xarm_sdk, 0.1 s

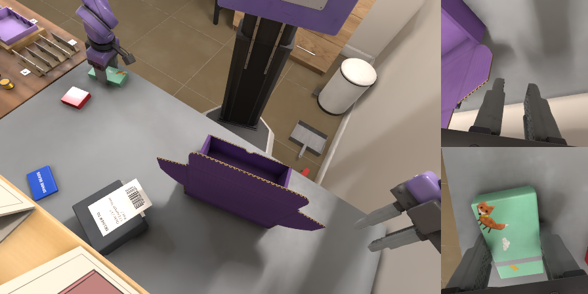R 269 -475 17, -1 -20 -98, 100 -7 0, 55. L 630 221 241, 30 -35 -89, 79 61 3, 26. Base. Camera 748 -55 618, -47 -1 -88, -23 97 12
right.set_servo_cartesian([269.2, -474.8, 16.9, 179.9, 11.3, 86.2])
right.set_gripper_position(495)
left.set_servo_cartesian([629.8, 220.8, 240.9, 178.0, 27.4, 127.0])
left.set_gripper_position(234)
base.move(0.0, 0.0, 0.0)

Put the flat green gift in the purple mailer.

right.set_servo_cartesian([269.3, -474.8, 19.8, 179.9, 11.3, 86.2])
right.set_gripper_position(405)
base.move(-0.1, 0.0, 0.0)
